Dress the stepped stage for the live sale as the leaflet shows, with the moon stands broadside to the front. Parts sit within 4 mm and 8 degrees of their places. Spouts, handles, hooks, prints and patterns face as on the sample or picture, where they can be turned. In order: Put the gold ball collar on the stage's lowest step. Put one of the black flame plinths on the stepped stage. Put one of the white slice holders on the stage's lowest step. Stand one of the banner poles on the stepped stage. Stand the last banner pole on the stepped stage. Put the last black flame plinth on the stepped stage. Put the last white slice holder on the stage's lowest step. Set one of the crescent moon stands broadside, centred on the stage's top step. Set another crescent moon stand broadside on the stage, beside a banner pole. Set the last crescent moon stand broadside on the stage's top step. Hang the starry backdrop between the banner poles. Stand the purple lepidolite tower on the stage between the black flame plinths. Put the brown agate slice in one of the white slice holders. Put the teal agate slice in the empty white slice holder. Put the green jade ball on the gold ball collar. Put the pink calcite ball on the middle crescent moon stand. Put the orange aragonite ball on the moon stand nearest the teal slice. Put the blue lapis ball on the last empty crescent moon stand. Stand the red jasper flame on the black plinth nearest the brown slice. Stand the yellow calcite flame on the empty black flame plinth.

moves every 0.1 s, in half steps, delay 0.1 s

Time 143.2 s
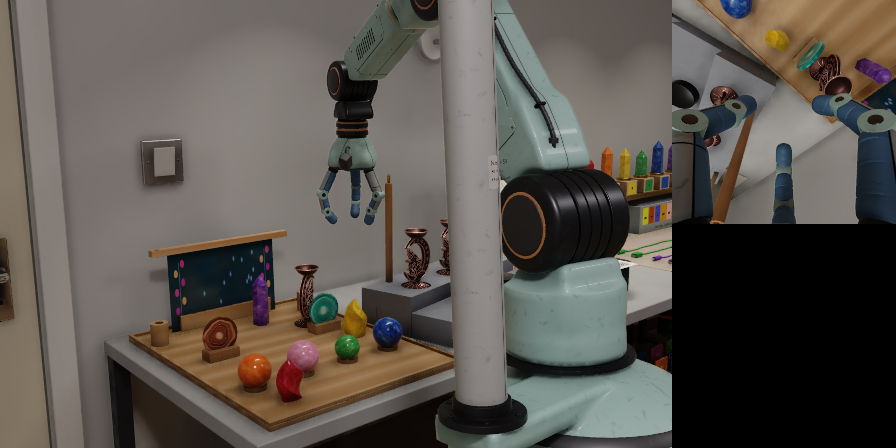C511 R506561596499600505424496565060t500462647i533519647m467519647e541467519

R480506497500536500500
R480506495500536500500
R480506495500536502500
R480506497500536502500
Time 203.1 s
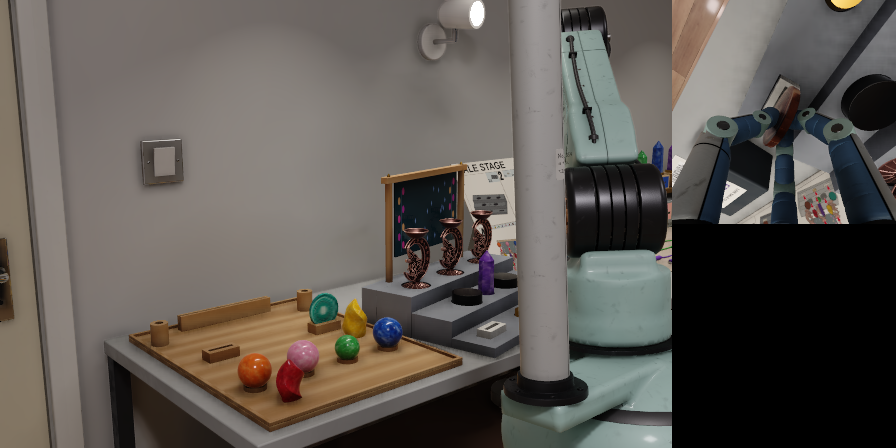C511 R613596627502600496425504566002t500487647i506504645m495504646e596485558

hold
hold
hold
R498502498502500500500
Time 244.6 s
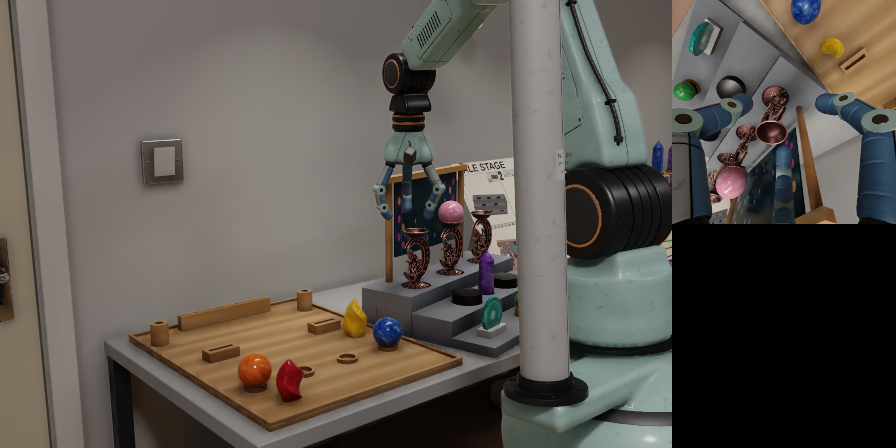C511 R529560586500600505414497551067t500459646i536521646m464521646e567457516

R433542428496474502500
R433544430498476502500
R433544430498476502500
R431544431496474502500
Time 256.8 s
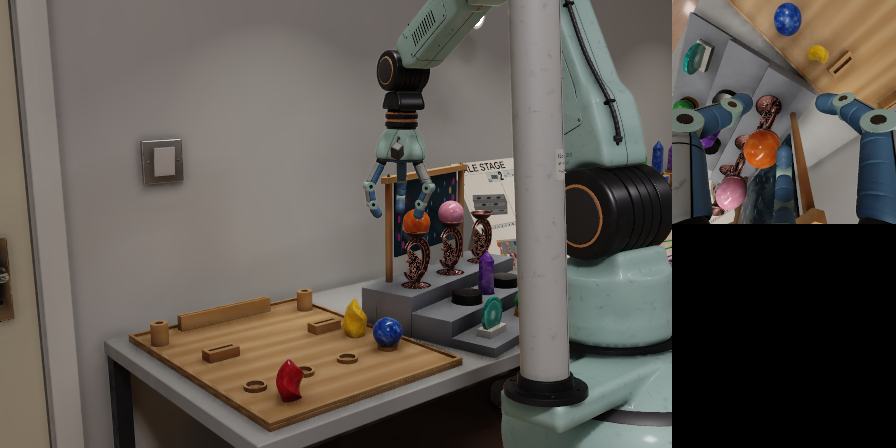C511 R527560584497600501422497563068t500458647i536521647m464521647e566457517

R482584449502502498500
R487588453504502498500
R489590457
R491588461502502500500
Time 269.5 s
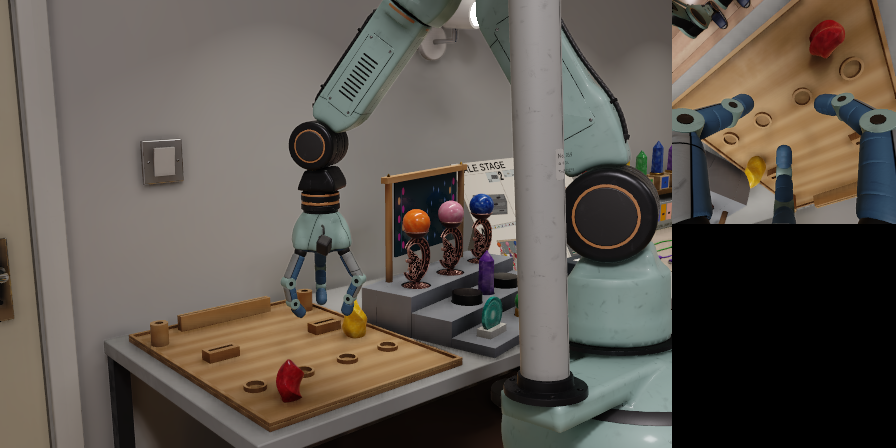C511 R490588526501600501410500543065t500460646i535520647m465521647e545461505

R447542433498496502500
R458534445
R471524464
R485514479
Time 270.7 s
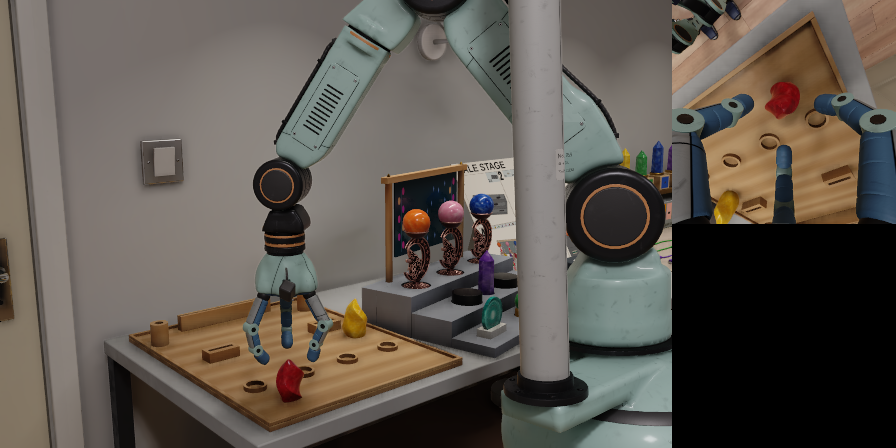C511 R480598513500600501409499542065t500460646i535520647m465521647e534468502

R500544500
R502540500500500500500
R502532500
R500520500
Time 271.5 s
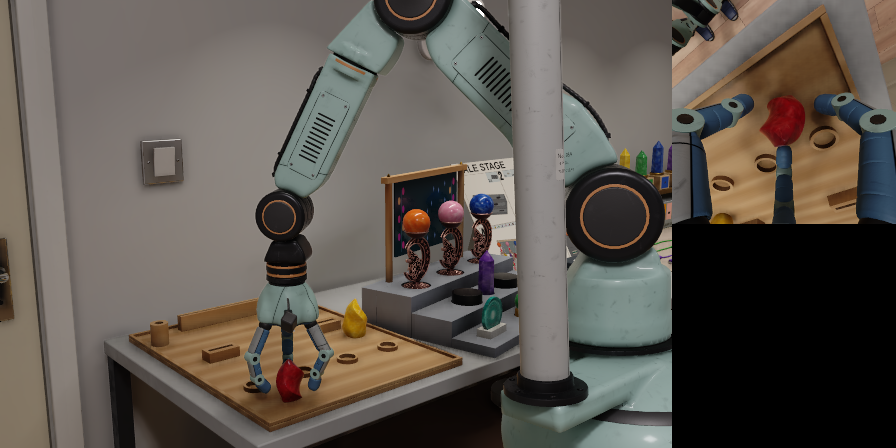C511 R480609513499600500409499542065t500460646i535520647m465521647e527473504

Rt500505500i496497500m504497500
Rt500505500i496498500m505497500
Rt500505500i496498500m505498500
Rt500505500i496498500m505498500
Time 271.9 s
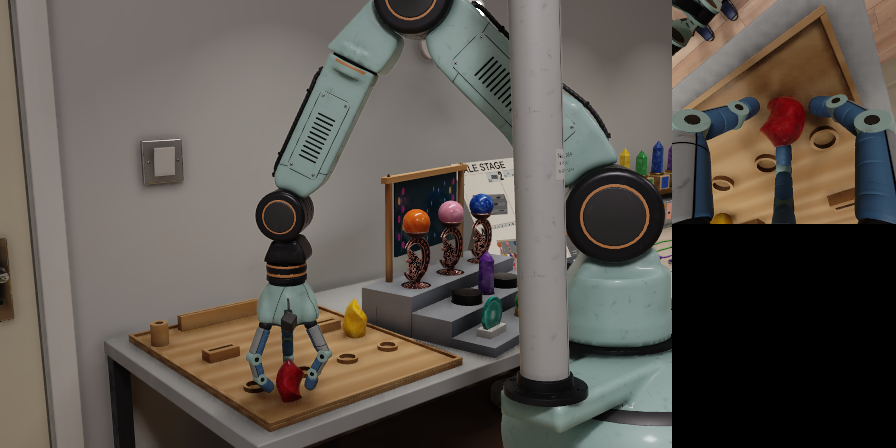C511 R480609513499600500409499542051t500467646i529517647m471517647e527473504

Rt500505500i496498500m505498500
Rt500505500i496498500m505497500
Rt500505500i496498500m504497500
Rt500505500i496497500m504497500
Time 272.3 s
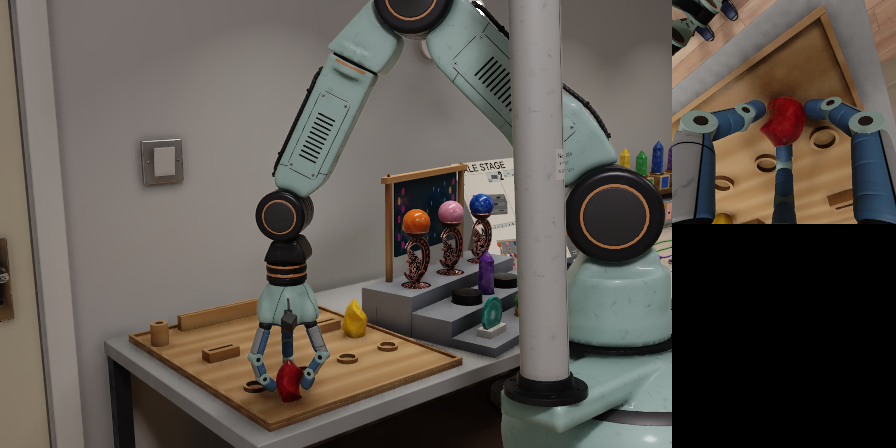C511 R480609513499600500409499542041t500472646i526515647m475514647e527473504

Rt500505500i500499500m501500500
Rt500502500
Rt500505498i491496497m509495497
Rt500511495i483491492m517490492
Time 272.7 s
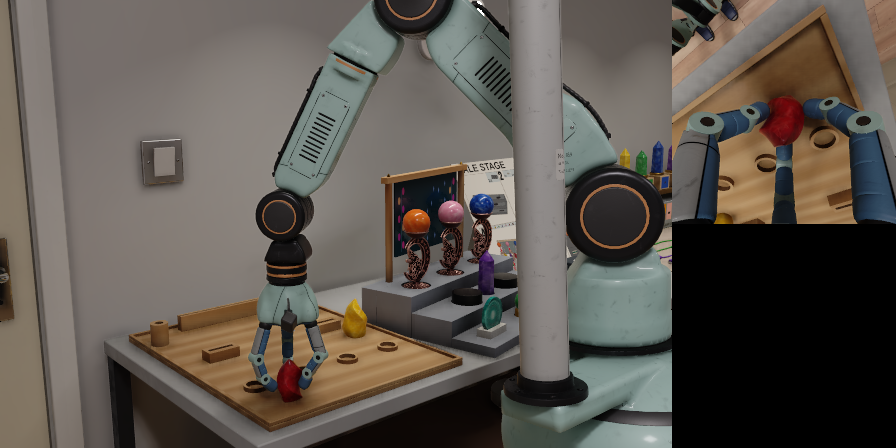C511 R480609513499600500409499542038t500476647i525514647m477514647e527473504

Rt500515493i477488489m522486489
hold
Ri480489491m519487490
Rt500512495i483491493m516489492
Rt500510496i487493495m513491494
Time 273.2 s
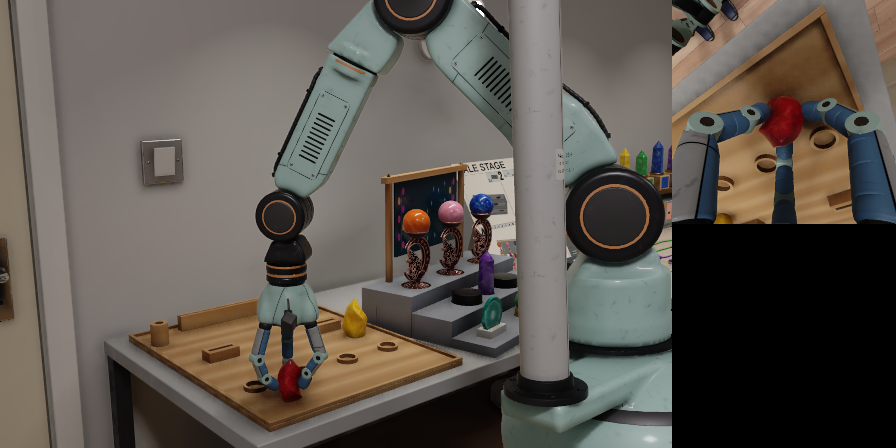C511 R480609513499600500409499542034t500477646i523513646m479513646e527473504

hold
R500492500
R504482504
R519478519
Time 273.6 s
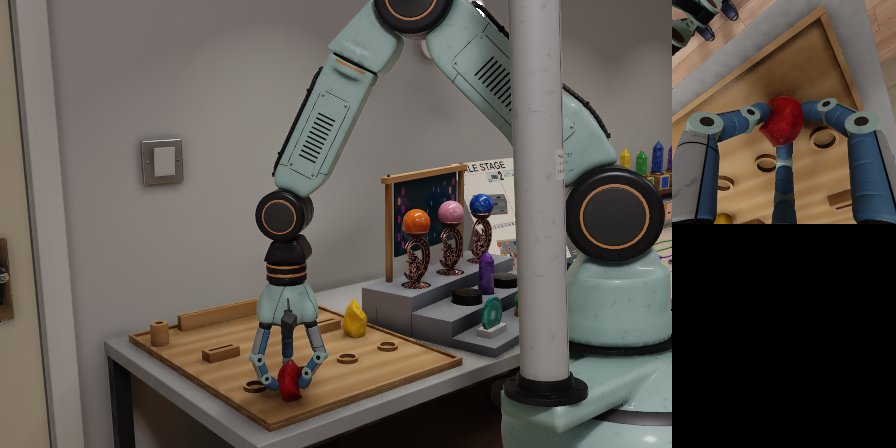C511 R480608513499600500409499542034t500476646i523513646m479513646e527473504

R535476536500502500500
R552472553500506500500t500511495i485493494m514490493
R563468564500508500500t500513495i483491493m516488492
R567466570500508498500t500515493i481490491m517487490
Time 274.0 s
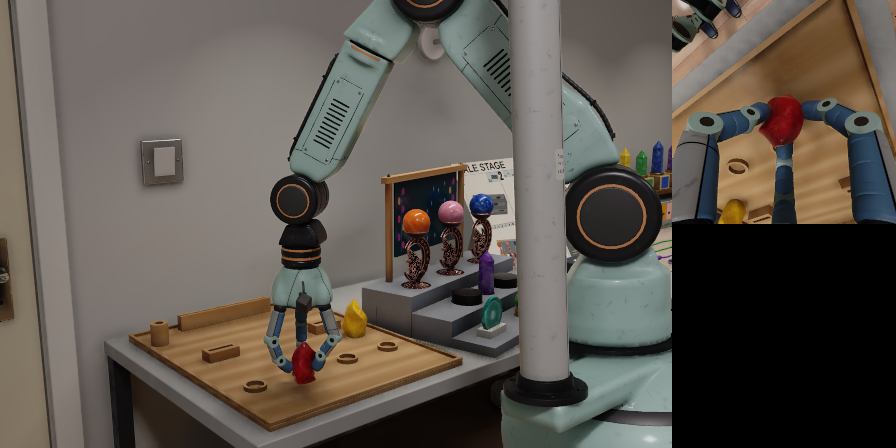C511 R488602522499600500410499544034t500476646i523513646m479513646e537467508

R569466571500508498500i480490491m518487490
R569466571502508498500
R571466569502510498500i481490491
R571466569502510498500
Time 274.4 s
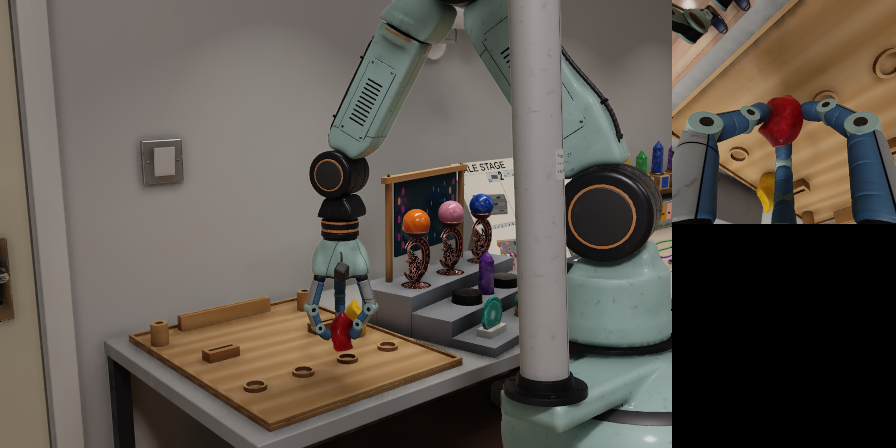C511 R502596535499600500413499549033t500476646i522513646m478512646e546463511

R569468569500508498500
R569466571500508498500
R569466571502508498500
R571466569502510498500
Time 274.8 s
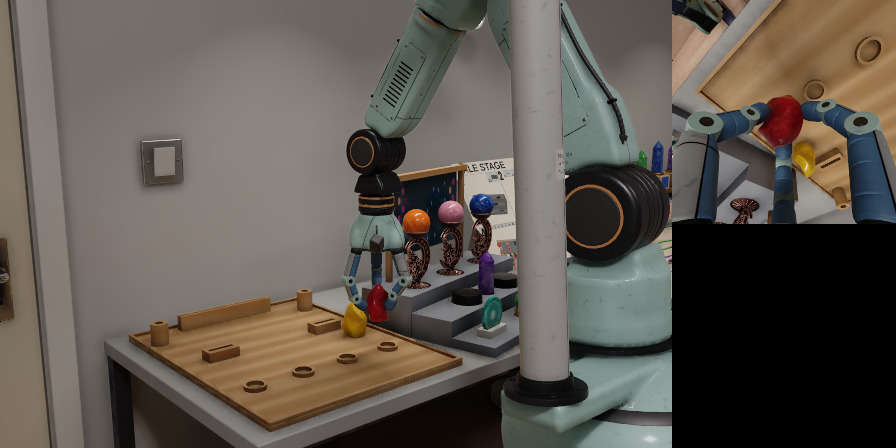C511 R517589550500600499416500555033t500476646i522513646m478512646e557459514

R569466569502510498500
R569466571500508498500
R569468571500508498500
R569468571502508498500
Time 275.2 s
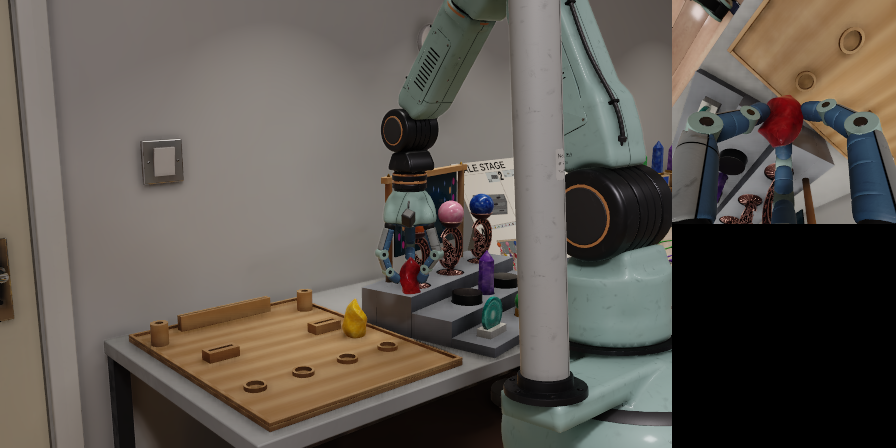C511 R533582566500600500420500560033t500476646i522513646m478512646e566457515

R569468571502508498500
R569470571500510498500
R569474573500510498500
R569476575502508498500
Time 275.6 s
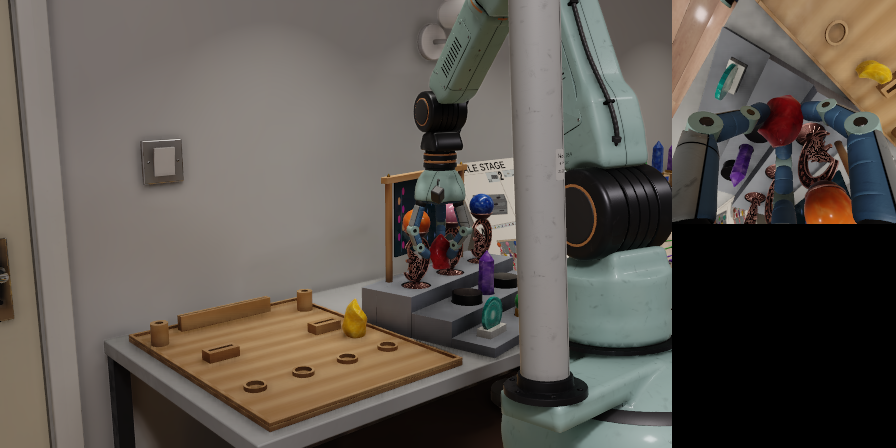C511 R548575581500600499424501565033t500476646i522513646m478512646e571457519

R569476575502508498500
R569482573502510498500
R569486575502510498500
R568492578500508498500t500516493i482489491m518487490
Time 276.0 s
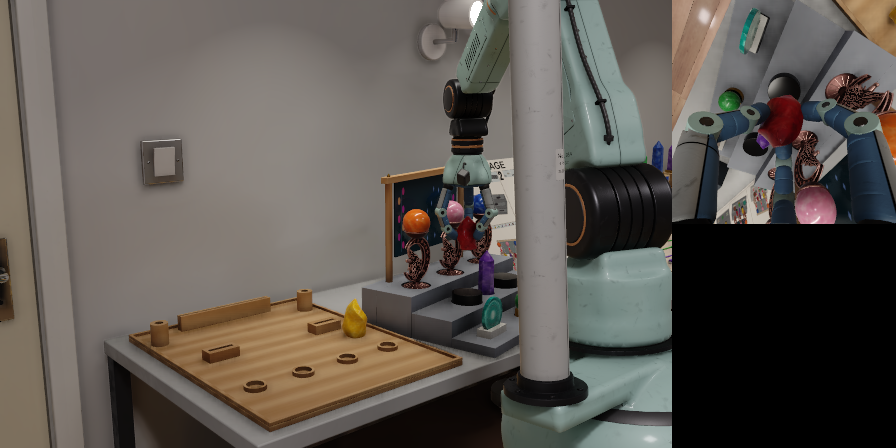C511 R563570597501600500429501570033t500476646i522513646m478512646e576460526

R566502578500508500500
R564516578502508500500
R562528578502506498500
R551546571500504498500
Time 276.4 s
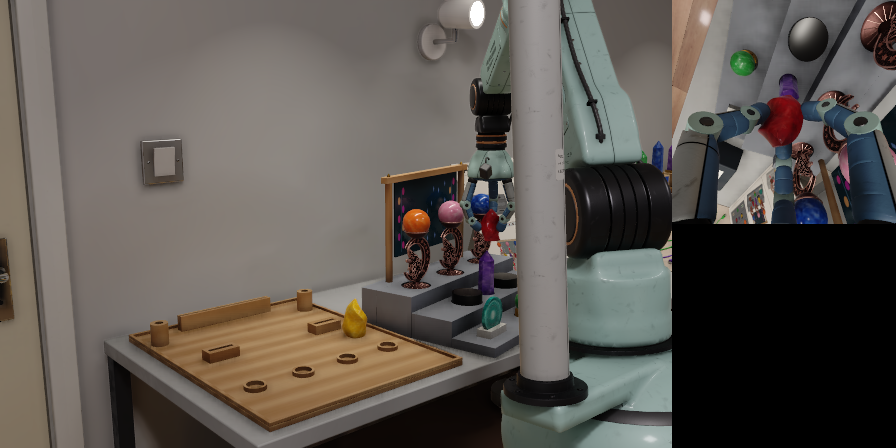C511 R580571616501600499434501575033t500476646i522513646m478512646e582469542

R538562562
R525568544
R514562525
R505548512
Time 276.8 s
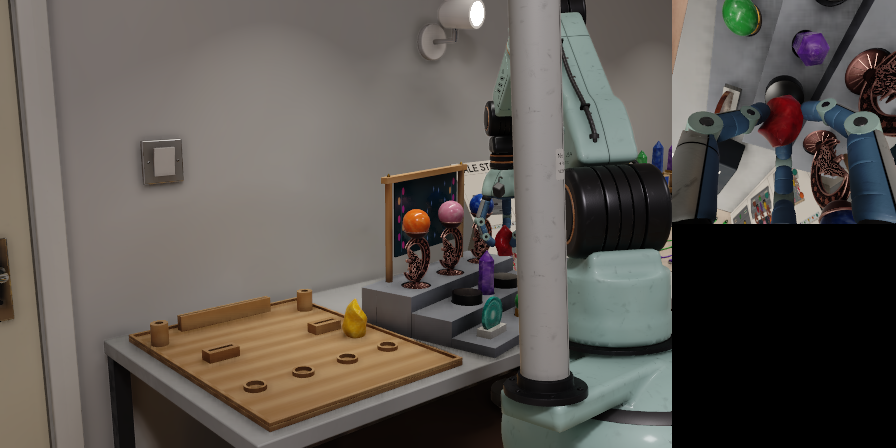C511 R588585628502600498435502576033t500476646i522513646m478512646e584480554

R500532504
R500514500502500500500
R500504500
hold
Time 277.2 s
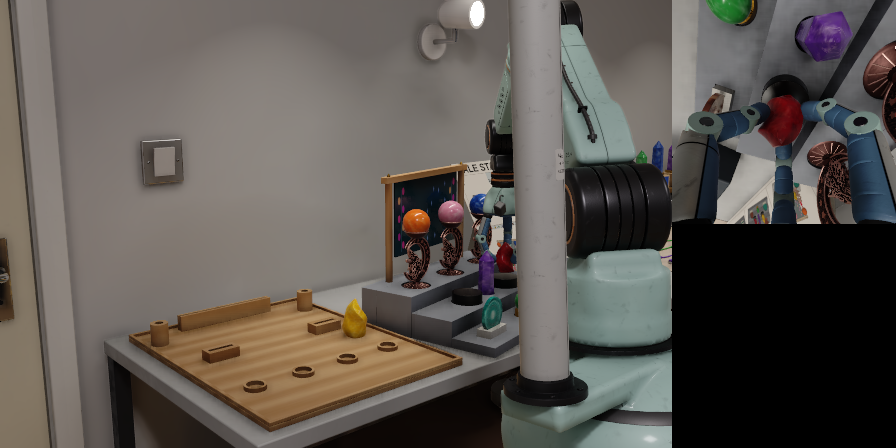C511 R588590629502600499435502576033t500476646i522513646m478512646e585482556

hold
R498500498500498500500
R498504498502496500500
R498506500502496498500m518486490
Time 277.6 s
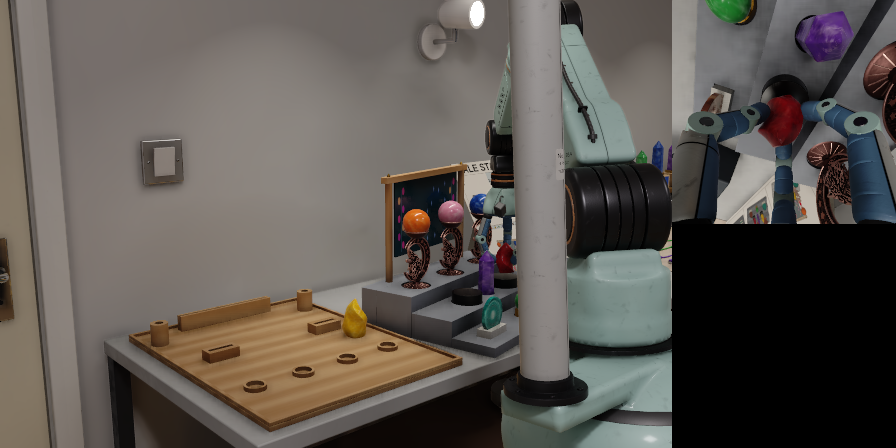C511 R588591629502600500434501575033t500476646i522513646m478512646e584482556

R498508500
R500510500
R500510500
R500508500
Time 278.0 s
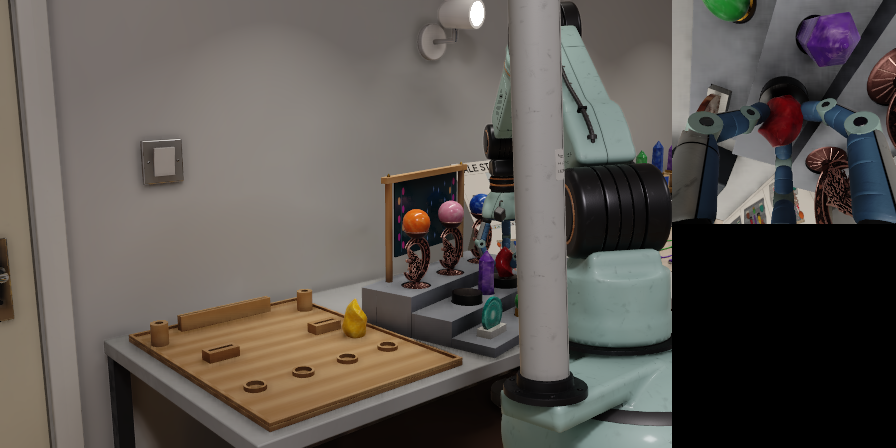C511 R588593629503600500433501574033t500476646i522513646m478512646e584483556

R500498500
hold
hold
hold
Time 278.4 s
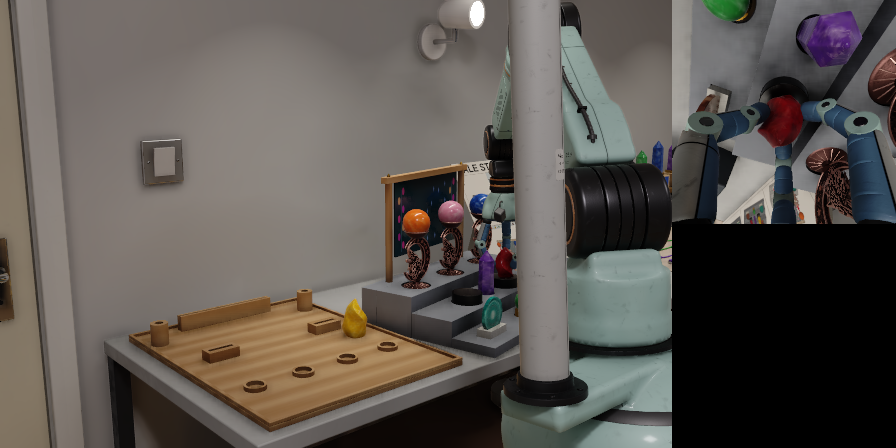C511 R588593629503600500433501574034t500476646i522513646m478512646e584483557

Ri483489492m518486490
hold
R500500500t500514494i485490494m515488492
Rt500506498i494496498m507495497
Rt500499500i500501500m499500500
Rt500497500i502501500m498501500
Rt500496500i504502500m496502500
Rt500489500i509505500m491505500
Rm492505500
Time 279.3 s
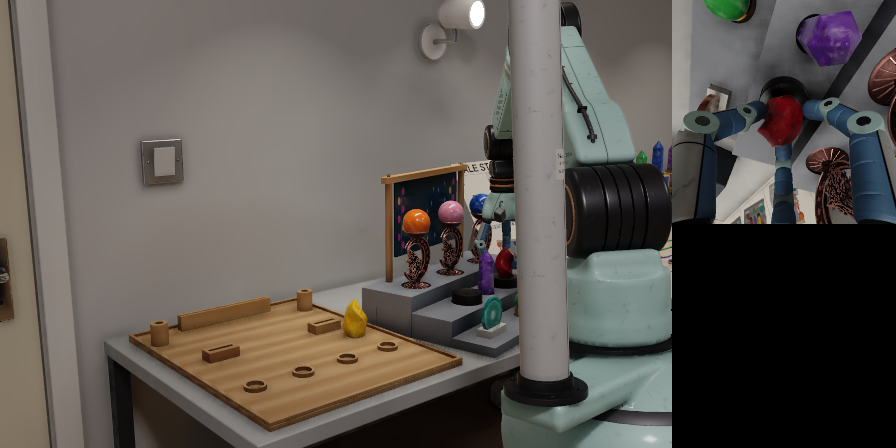C511 R588593629503600500433501574041t500472646i525514646m475514646e584483557

Rt500493500i505503500m495504500
Rt500498500i501501500
hold
hold
R500490500
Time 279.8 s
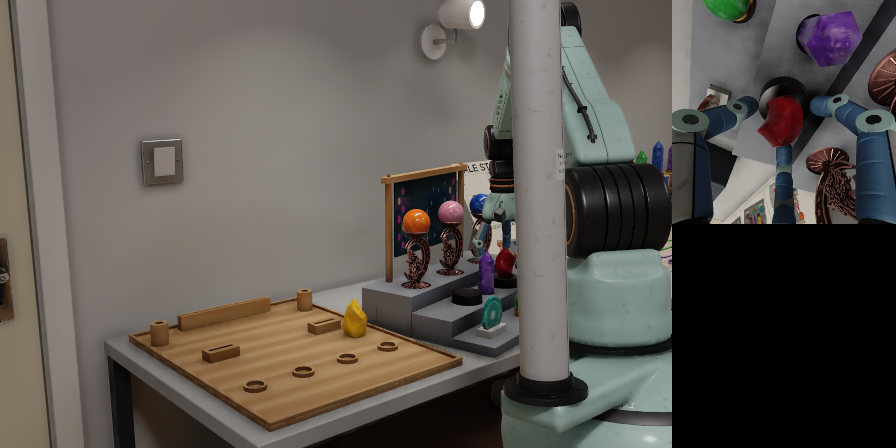C511 R588593629503600500433501574056t500464647i531518646m469518647e584483557

R500478500
R500462500
R500450498t500496500i503502500m496502500
R493454492
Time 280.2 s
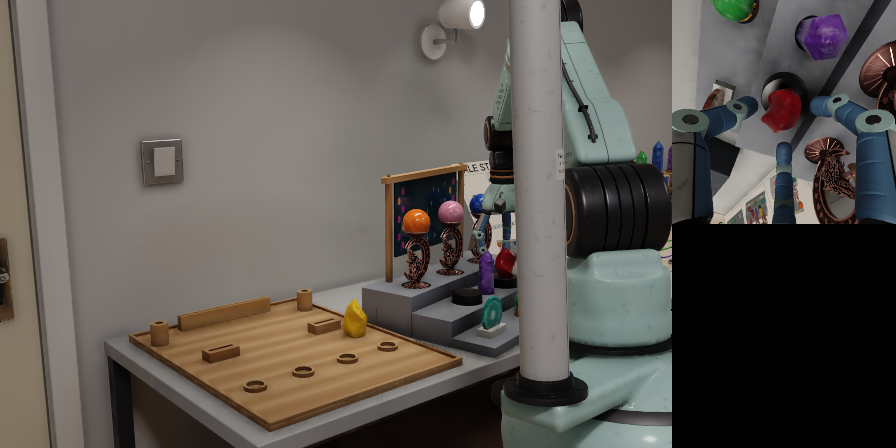C511 R588587629503600501433501574056t500464647i531518646m469518647e584481555

R485470483
R469476464
R456476445
R447476427
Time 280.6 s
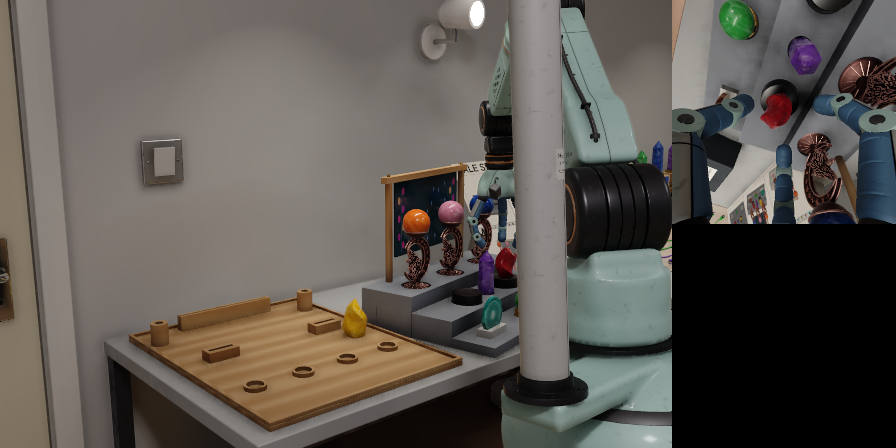C511 R582579622503600501433501574064t500460647i534520646m465520647e581472546

R444476422498498500500
R444478420498496500500
R444480418500496500500
R442482416500496500500
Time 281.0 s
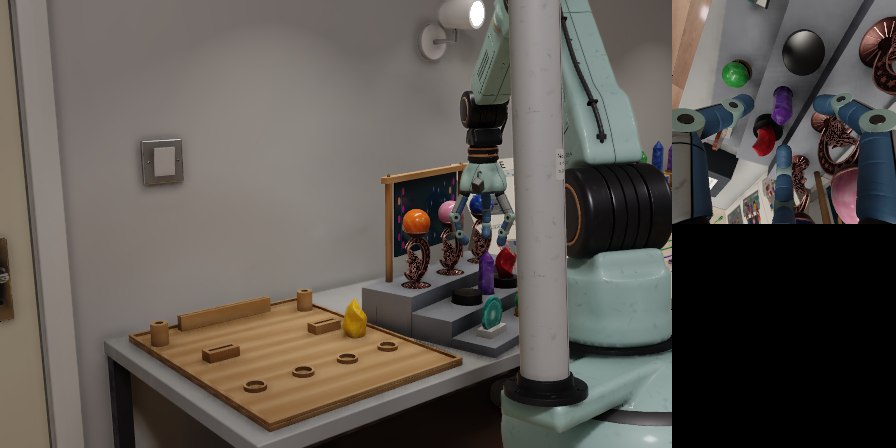C511 R571575606503600501432501573064t500460647i534520646m465520647e578465536

R442484416498496500500
R440490420498496500500
R436494422498496500500
R431502429498496500500
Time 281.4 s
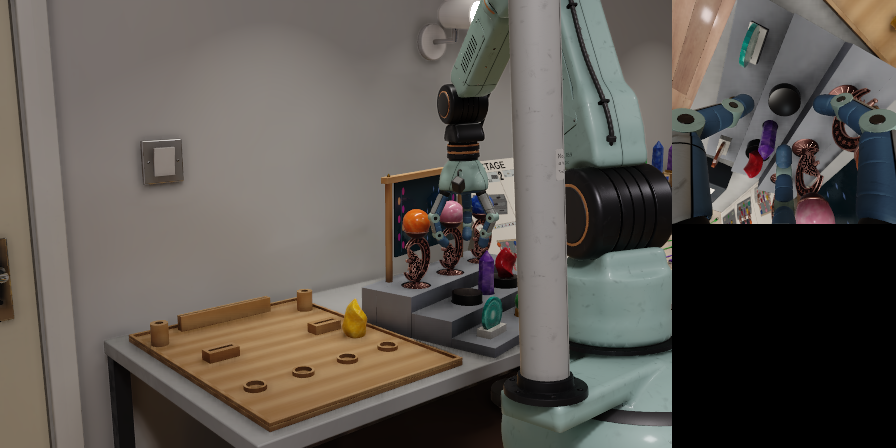C511 R558572588503600501429501571064t500460647i534520646m465520647e574458522

R423510437500496500500
R416520450500496500500
R411528466
R409538486498496500500
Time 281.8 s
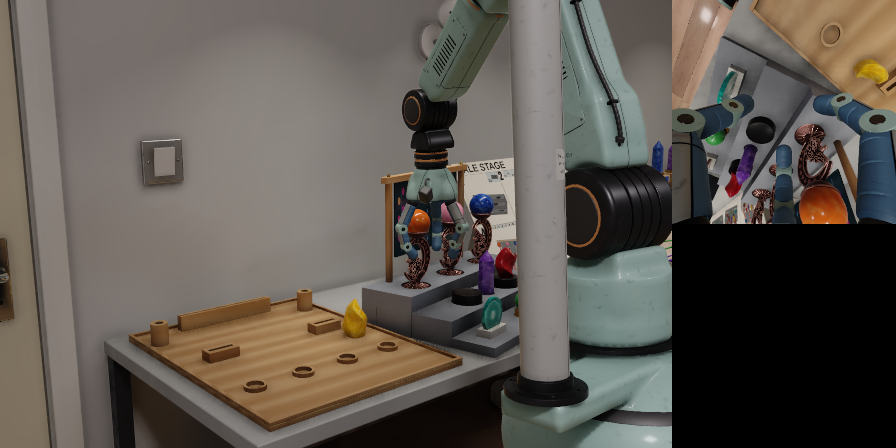C511 R538576575504600502428502569064t500460647i534520646m465520647e568457516

R408544500
R411548514500496502500
R413550522500496502500
R422548527500496502500
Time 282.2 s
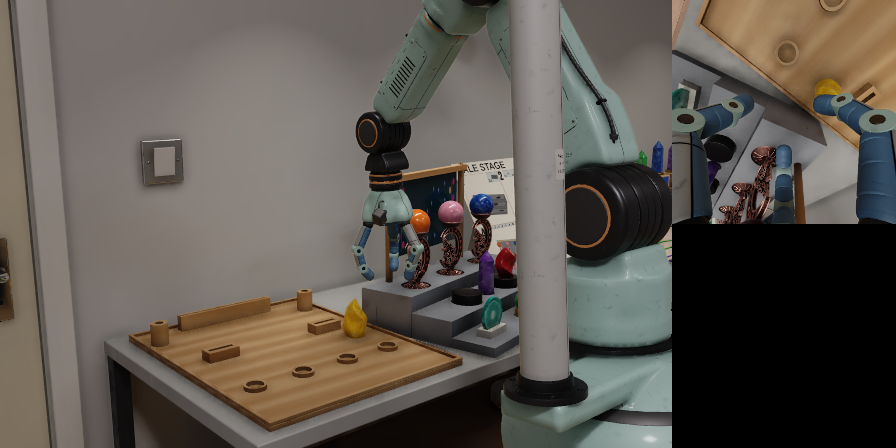C511 R521585576505600502426502567064t500460647i534520646m465520647e558462523

R432544531
R452534525502498500500
R471522516
R486510507
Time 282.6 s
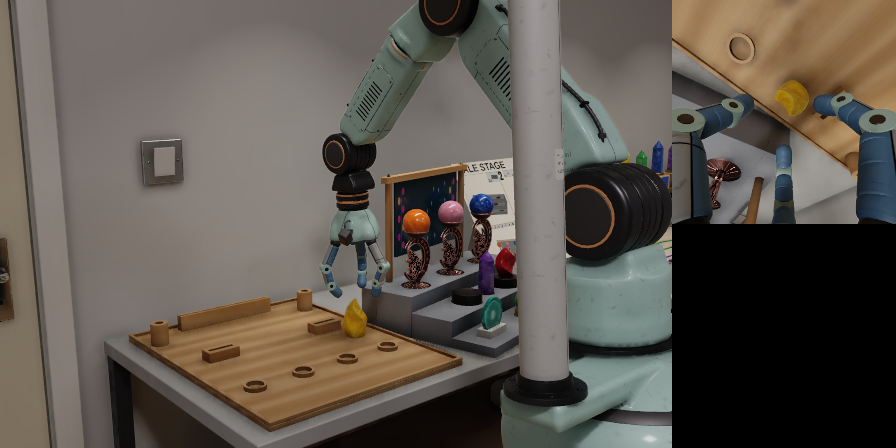C511 R508593582505600502424503565064t500460647i534520646m465520647e547472531

R496504502
hold
hold
R502506500
R502516500500498502500
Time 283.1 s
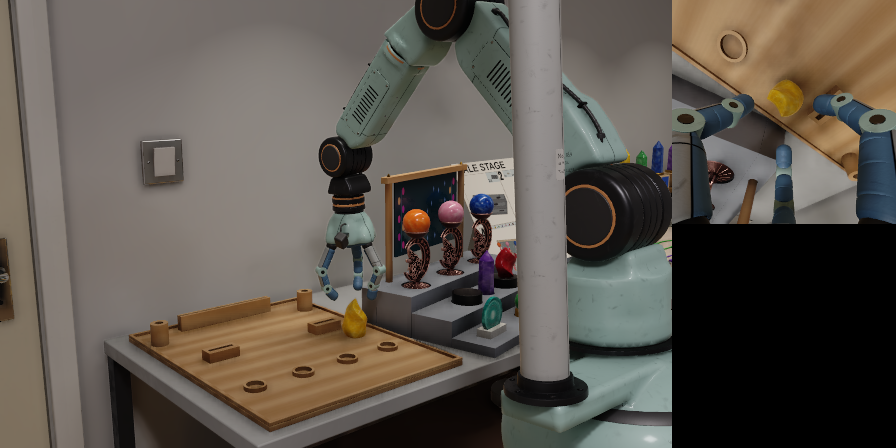C511 R507594583505600502424502565064t500460647i534520646m465520647e546473532

R500530500
R500542500
R500548500
R502546500
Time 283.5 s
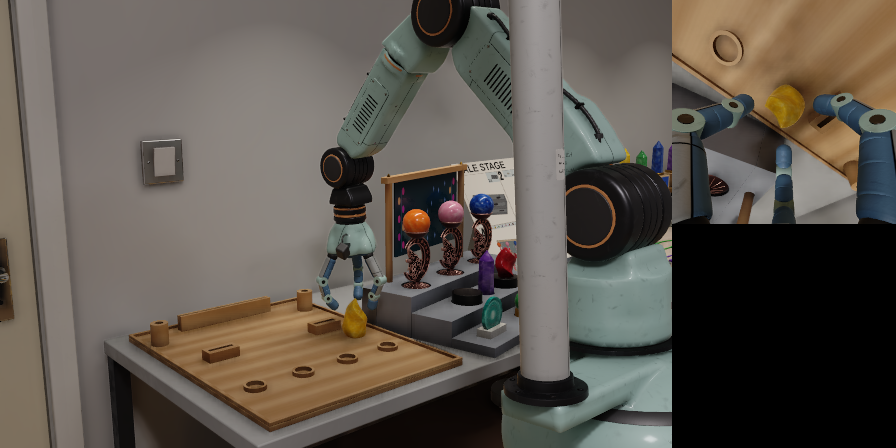C511 R507600583504600502424502565064t500460647i534520646m465520647e544476535

R502534500
R500522500
R500510500
hold
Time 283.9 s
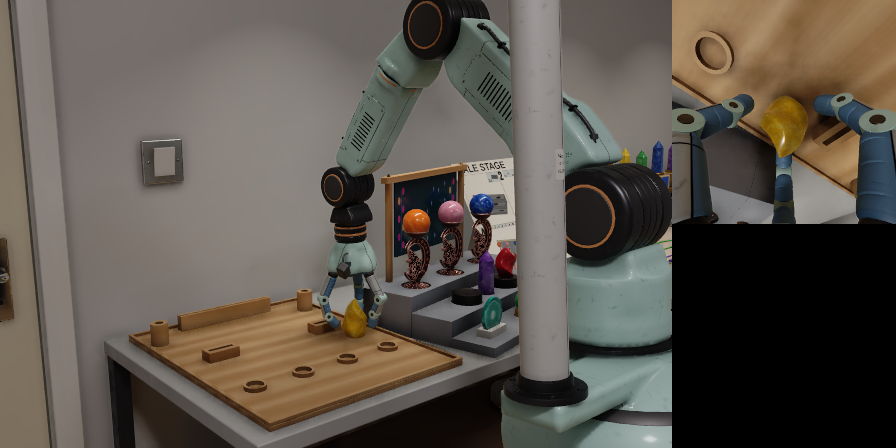C511 R507608583504600502424502565064t500460647i534520646m465520647e542480538

hold
Rt500505500i496498500m504498500
hold
Rt500505500i496498500m504498500
Rt500505500i496497500m504497500
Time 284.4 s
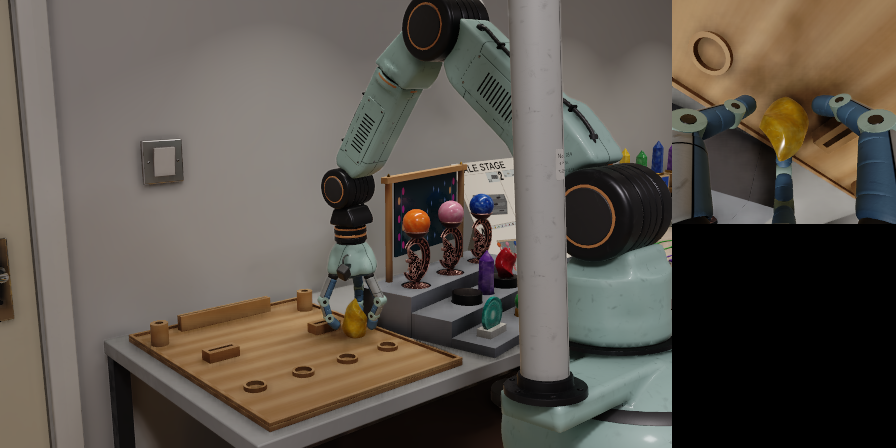C511 R507608583504600502424502565058t500463647i532519646m467519647e542480538

Rt500505500i496497500m504497500
Rt500505500m504497500
Rt500505500i496498500m504498500
Rt500505500i496498500m504498500
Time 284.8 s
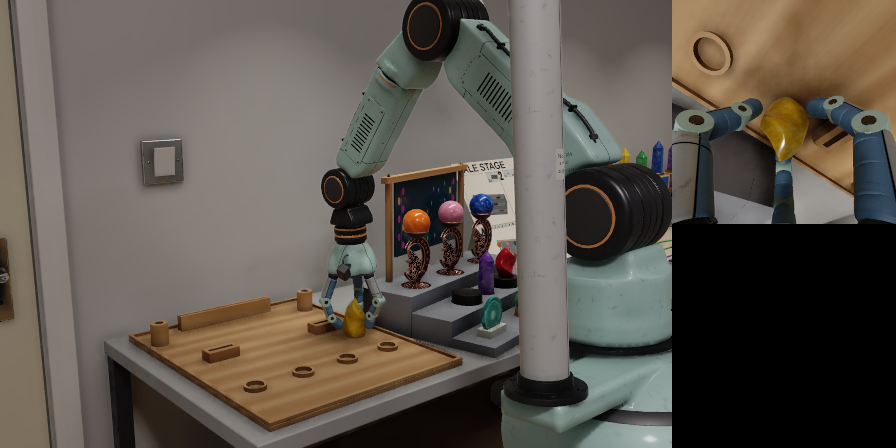C511 R507608583504600502424502565048t500469646i528516646m472516647e542480538

Rt500505500i496498500m504498500
Rt500502500i496498500m504498500
Rt500499500i496498500m504498500
Ri496498500m504498500
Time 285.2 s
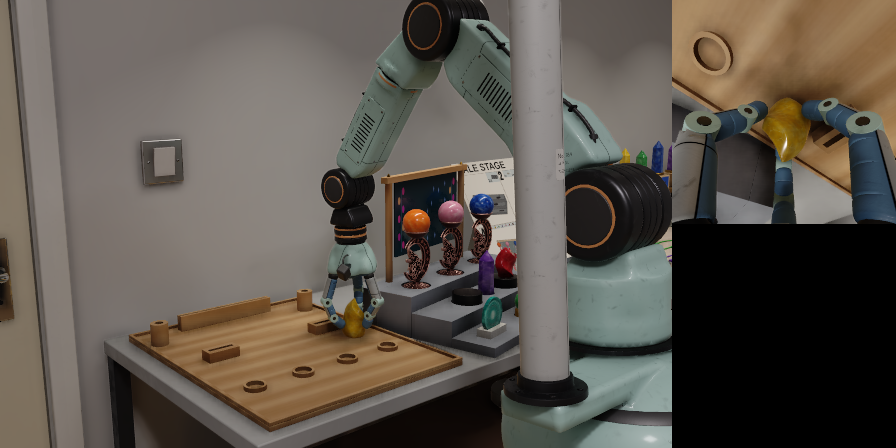C511 R507608583504600502424502565037t500474647i523513646m477513647e542480538

Ri501500500m504498500
Ri501500500m504498500
Ri502501500m504498500
Rm505497500
Rt500502499i497499499m503498499
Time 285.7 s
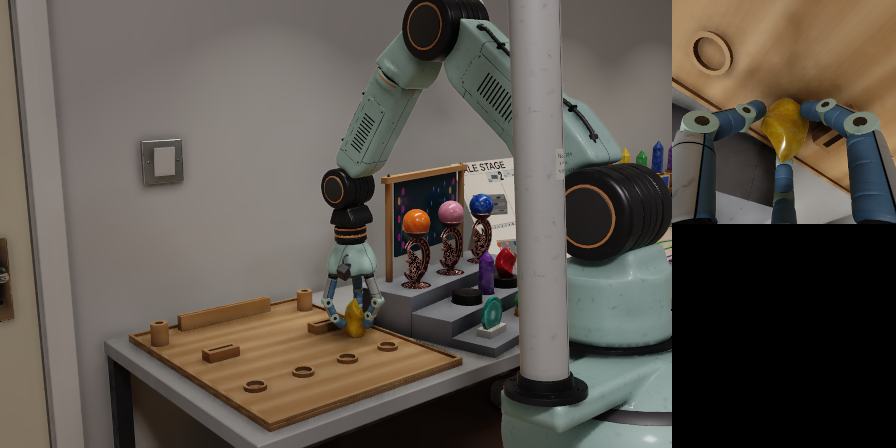C511 R507608583504600502424502565035t500472647i523513647m481511647e542480538

Rt500507498i492495497m507496496
Rt500509497i488494496m509494495
Rt500510497i487493495m511493494
Rt500511496i486493494m513492493
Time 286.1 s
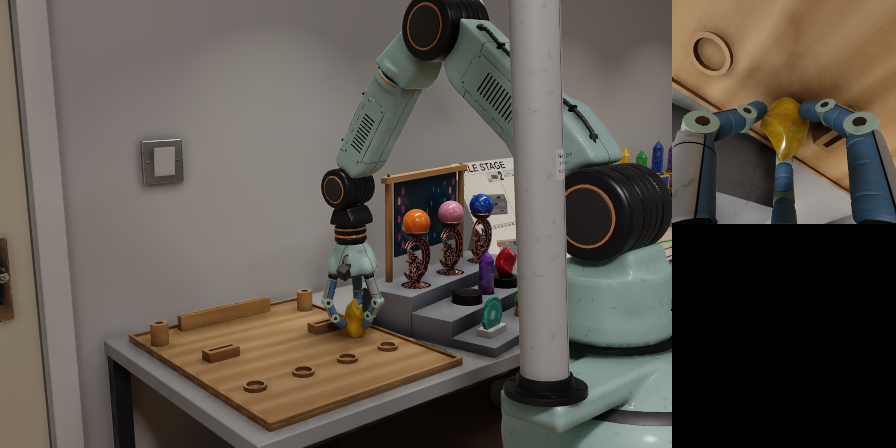C511 R507608583504600502424502565031t500474646i522512646m483510646e542480538

hold
Rm514493493
R500498500
R500490500
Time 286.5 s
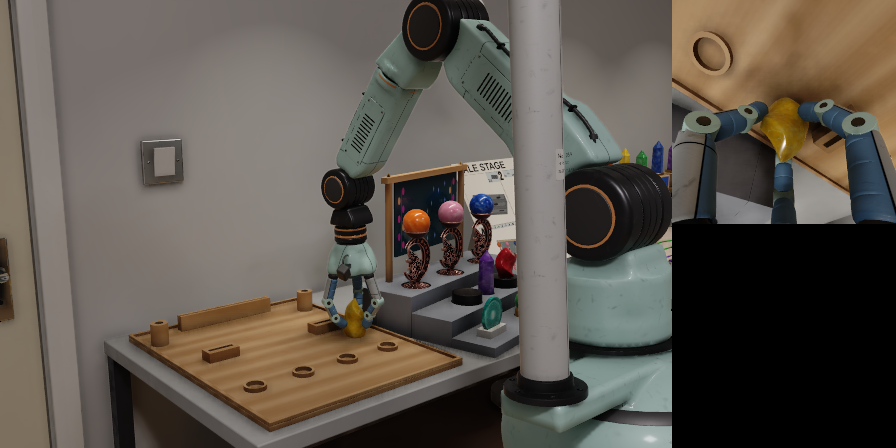C511 R507608583504600502424502565030t500474646i521512646m483510646e542480538

R502480500500498500500
R514472495500490500500
R525466490500482500500
R537460485500474500500t500512496i485492493m515491492
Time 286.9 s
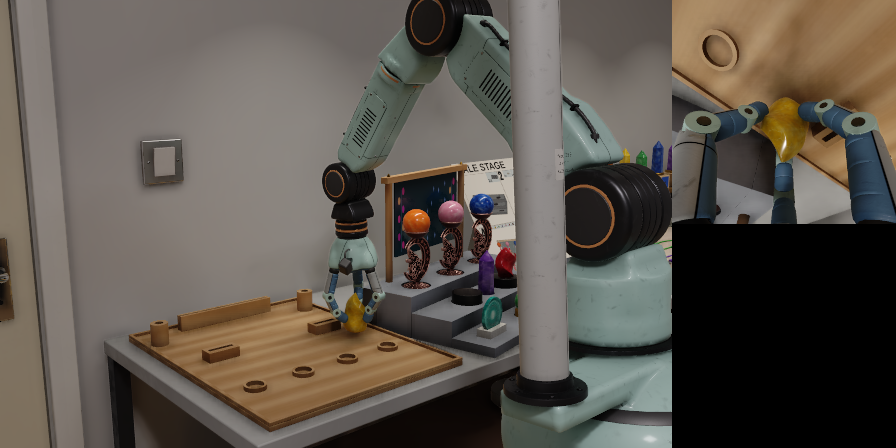C511 R508605582504600502422502562030t500475646i521512646m483510646e543478536

R549454479500468500500t500513494i483491491m517490490
R554454476500464500500t500515494i481490490m519489489
R557456478500464500500
R557458480500464500500t500514494
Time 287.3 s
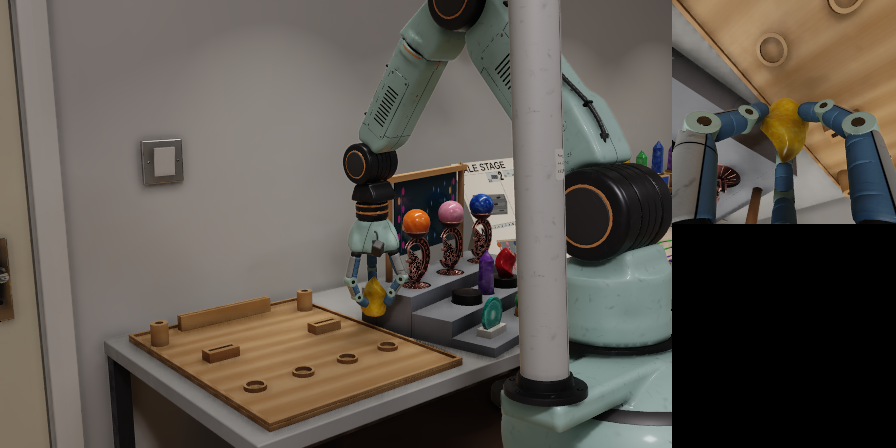C511 R518596578503600504410501543030t500475646i521512646m483510646e552469530

R559460480500466500500i481490490
R563464484500466498500
R568468491500464498500
R568476503500464500500
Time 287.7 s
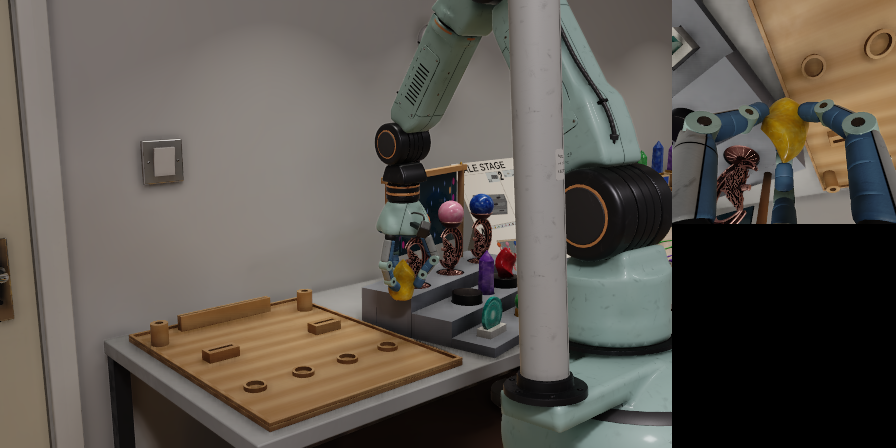C511 R531587574501600505402501517029t500475646i521512646m483510646e562461522

R569486515500464500500
R566494530500464498500
R559502540500466498500
R551508549500466498500
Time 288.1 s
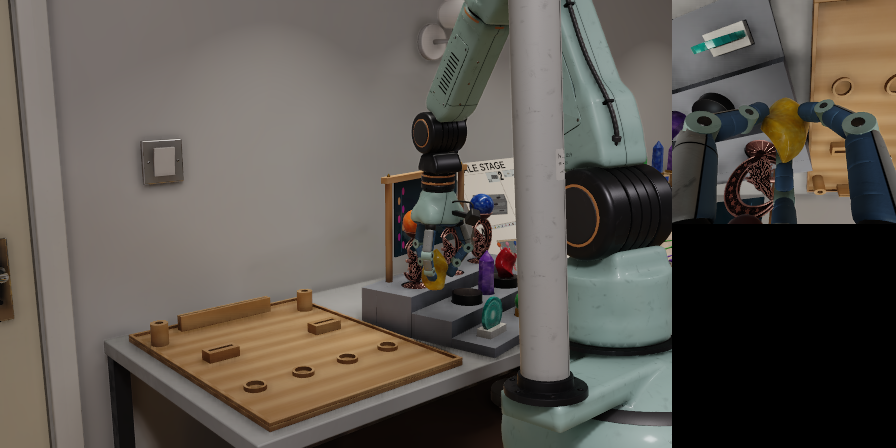C511 R546584577500600505401500490029t500475646i521512646m483510646e569458520

R548512555500464498500i480491490
R542512557500464500500
R538512560502464500500
R532514556502468500500
